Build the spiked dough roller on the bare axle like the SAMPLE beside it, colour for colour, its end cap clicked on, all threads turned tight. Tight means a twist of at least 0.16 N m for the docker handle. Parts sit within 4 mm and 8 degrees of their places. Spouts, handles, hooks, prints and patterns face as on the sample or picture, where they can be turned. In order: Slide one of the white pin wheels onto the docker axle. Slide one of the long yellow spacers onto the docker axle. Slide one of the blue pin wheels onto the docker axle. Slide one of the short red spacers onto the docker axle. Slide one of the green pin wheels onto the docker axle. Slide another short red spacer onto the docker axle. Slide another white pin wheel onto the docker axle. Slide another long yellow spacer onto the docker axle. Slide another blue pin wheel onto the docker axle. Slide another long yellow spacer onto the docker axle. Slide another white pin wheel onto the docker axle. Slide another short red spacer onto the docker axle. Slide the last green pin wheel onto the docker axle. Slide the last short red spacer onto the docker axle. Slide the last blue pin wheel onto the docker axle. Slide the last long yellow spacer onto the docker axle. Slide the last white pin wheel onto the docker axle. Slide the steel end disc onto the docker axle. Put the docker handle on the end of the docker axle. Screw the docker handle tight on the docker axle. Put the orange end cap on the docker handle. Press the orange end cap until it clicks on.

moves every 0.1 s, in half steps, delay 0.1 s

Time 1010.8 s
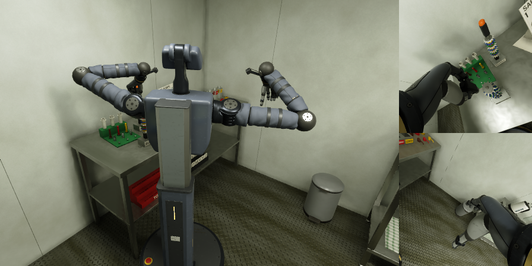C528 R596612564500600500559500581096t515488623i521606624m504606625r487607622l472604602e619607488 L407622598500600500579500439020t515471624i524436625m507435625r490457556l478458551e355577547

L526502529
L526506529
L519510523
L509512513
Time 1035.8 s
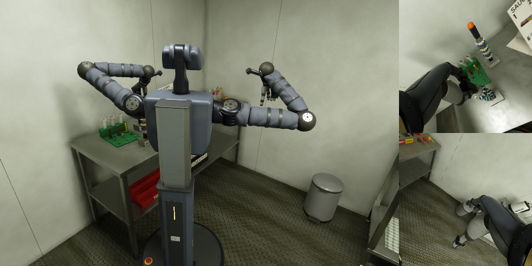C528 R596612564500600500559500581096t515488623i521606624m504606625r487607622l472604602e619607488 L412627604500600500569500428021t516470624i523434625m506435625r491459557l479459552e360572552

L500500500500606500500l500499499
L498500500500604498500t500482495r499499499
L498502500500602498500t500481494m500509497r500499499
L498502500500600500500
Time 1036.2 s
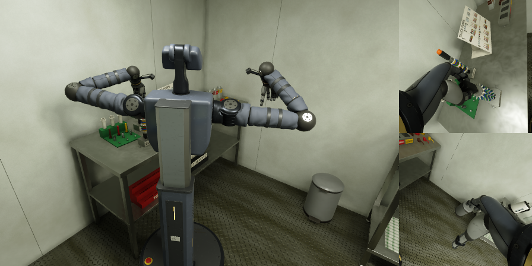C528 R596612564500600500559500581096t515488623i521606624m504606625r487607622l472604602e619607488 L412627604500600500496500400021t516470624i524434625m506435625r490458556l478458551e347595536

L500502500500600500500
L500502500499600498500t500482494r500499500
L500502502499600498500
L500502502498602500500
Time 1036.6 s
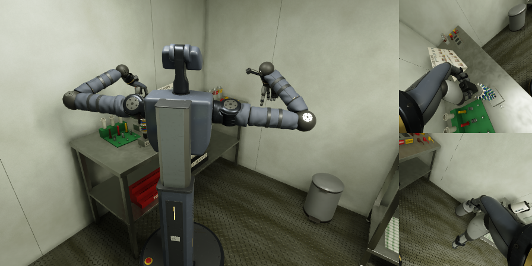C528 R596612564500600500559500581096t515488623i521606624m504606625r487607622l472604602e619607488 L412627604499600500428500431021t516470624i524434625m506435625r490457556l478458551e345604531

L500502500498606500500
L500502500498608500500
L500502502498608500500e531438572
L500502502498610500500
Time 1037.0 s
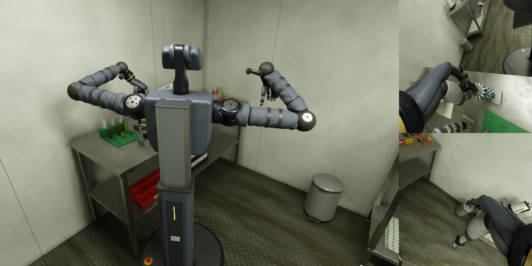C528 R596612564500600500559500581096t515488623i521606624m504606625r487607622l472604602e619607488 L412627604500600501400499504021t516470624i524434625m506435625r490457556l478458551e348595540

L500500500500612500500
L500500500500612500500e552462581
L500502500500612500500
L502502500500602502500e551470560
